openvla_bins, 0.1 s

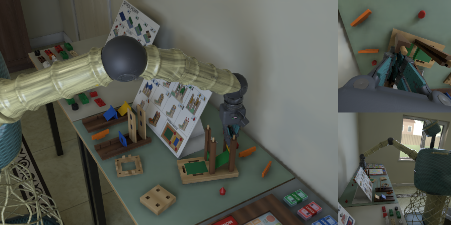R 223 97 1567, 2 81 59, -98 12 -13, 4. Base. Camera 1140, -2 -81 -58

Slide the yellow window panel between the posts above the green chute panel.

128 129 128 128 128 128 0 128 128 128
